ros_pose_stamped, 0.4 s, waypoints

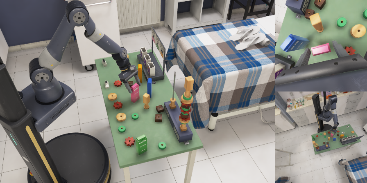R 392 -351 868, -5 -44 -90, -99 11 0, 72. Base. Camera -528 -1029 1934, 59 42 -69, 55 -83 -4
pose: {position: {x: 0.3925, y: -0.3508, z: 0.8676}, orientation: {x: 0.651, y: -0.725, z: 0.151, w: 0.169}}
gripper: {position: 0.0717}
base: {forward: 0.0000, left: 0.0000, turn_left: 0.000}

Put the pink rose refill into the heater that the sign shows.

pose: {position: {x: 0.3922, y: -0.3509, z: 0.8673}, orientation: {x: 0.651, y: -0.725, z: 0.151, w: 0.169}}
gripper: {position: 0.0477}
base: {forward: -0.0001, left: -0.0001, turn_left: 0.000}
